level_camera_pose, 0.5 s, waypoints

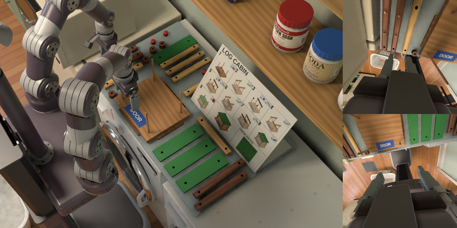R -191 1354 876, 0 100 0, 57 0 -82, 94. L -310 1528 1189, -10 99 -7, 59 0 -81, 35. Base. Camera 1694, -2 86 51, 100 3 0
R452838469500600500557500418094 L422882547490599493559500419035 B500500500

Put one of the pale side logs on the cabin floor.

R452839469 L426906541486598489560500420035
